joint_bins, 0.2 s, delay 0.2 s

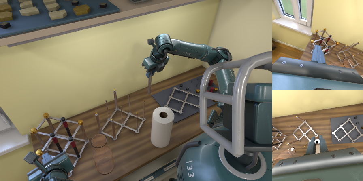R joints 96 68 -71 114 -97 105 67, 446 -341 332, 32 -14 -94, -40 -92 0, 14. L joints 88 67 -82 124 50 -50 -128, 537 205 317, 82 -30 -49, -34 -94 1, 0. Torso joints 325. Base. Camera 123 308 906, 38 -62 -69, -85 -52 -1

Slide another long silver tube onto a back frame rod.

127 125 127 128 127 128 131 16 128 128 128 128 128 128 128 0 128 128 128 128
